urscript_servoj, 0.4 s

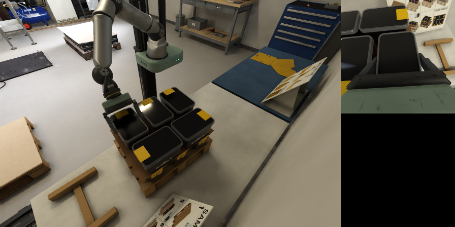R joints 80 52 33 83 30 26 -83, 512 -534 994, 72 -7 -69, -10 -100 0, 109. Torso joints 569. Base. Camera 924 -679 1484, -51 47 -73, 68 74 0
servoj([1.3929, 0.9044, 0.5798, 1.4455, 0.5225, 0.4615, -1.4417])
rq_move(3)
set_torso([0.569])
set_base([0.000, 0.000, 0.0000])

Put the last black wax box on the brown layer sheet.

servoj([1.3993, 0.9087, 0.5884, 1.4493, 0.5246, 0.4515, -1.4535])
rq_move(0)
set_base([0.000, 0.000, 0.0001])
